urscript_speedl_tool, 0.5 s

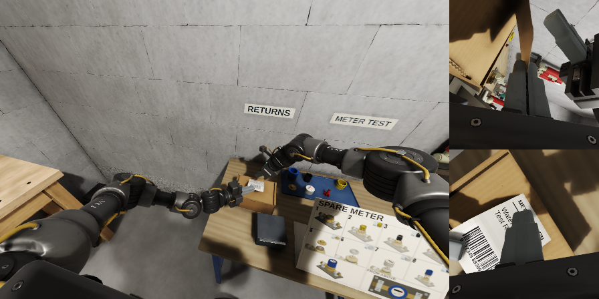R 169 580 507, -38 88 28, 61 0 79, 0. L 126 589 432, 88 18 43, 8 -97 24, 0. Base. Head 14 39. Camera 733, 0 63 78, 100 0 0

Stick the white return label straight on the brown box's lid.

speedl(in_tool([0.001, -0.010, 0.070, 0.01, 0.00, -0.02]), a=5) # right
rq_move(255) # right
speedl(in_tool([0.005, -0.018, 0.001, 0.00, 0.01, 0.00]), a=5) # left
rq_move(255) # left
set_base([0.000, 0.000, 0.000])
set_head([0.00, 0.00])
